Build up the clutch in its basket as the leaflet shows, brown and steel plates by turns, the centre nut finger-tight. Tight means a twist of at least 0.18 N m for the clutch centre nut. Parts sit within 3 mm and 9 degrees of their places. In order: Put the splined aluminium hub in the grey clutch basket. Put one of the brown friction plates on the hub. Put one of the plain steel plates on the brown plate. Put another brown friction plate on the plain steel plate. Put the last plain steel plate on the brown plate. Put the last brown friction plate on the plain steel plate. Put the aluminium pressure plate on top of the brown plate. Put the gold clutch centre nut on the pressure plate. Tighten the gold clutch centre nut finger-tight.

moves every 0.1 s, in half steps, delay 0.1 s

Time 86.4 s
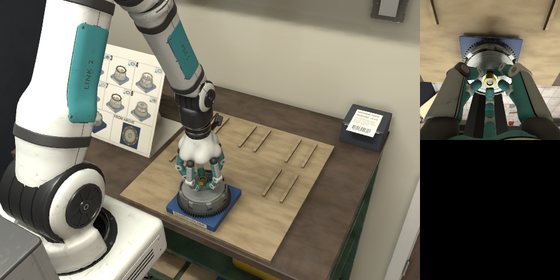C539 R485687442500600500524500403033t500476647i523492647m515520646r485520647l476492646e460535399

R501498496502398500500
R500498498500396500500
R500498498500396500500
R500500498500396500500
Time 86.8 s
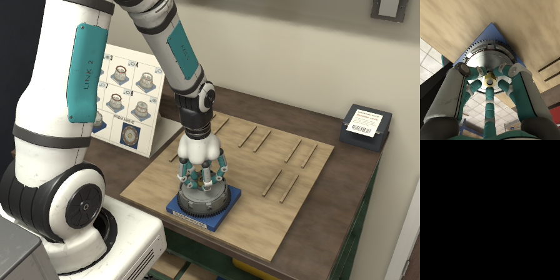C539 R485687442500600500585500448033t500476646i523492647m515520646r485520647l476492646e459535399

R501498496500398500500
R501498496500398500500
R500498498500396500500
R500500498500396500500
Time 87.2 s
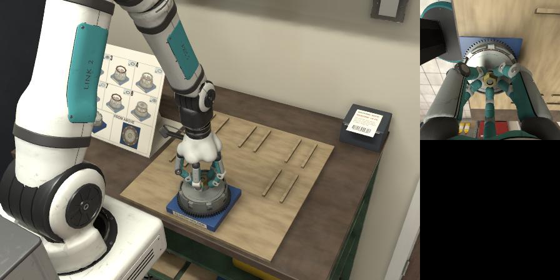C539 R485687442500600500597500523033t500476646i523492647m515520646r485520647l476492646e459535399

R500498498500398500500
R501498496500398500500
R500498498500396500500
R500498498500396500500
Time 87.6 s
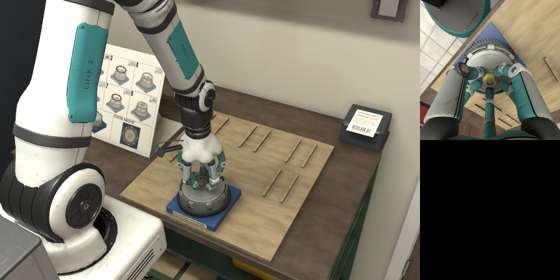C539 R485687442500600500553500585033t500476646i523492647m515520646r485520647l476492646e459535399

R500498498500398500500
R499500496500398500500
R499500496500396500500
R500498498500396500500
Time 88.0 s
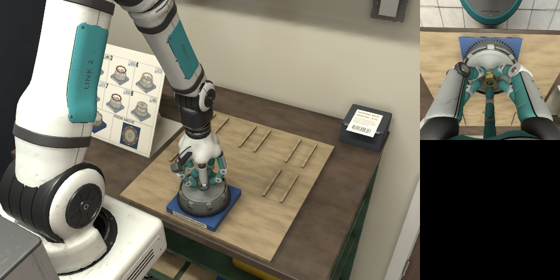C539 R484687442500600500478500598033t500476646i523492647m515520646r485520647l476492646e459535399

R500498498500398500500
R500498498500398500500
R501498496500396500500
R500498498500396500500
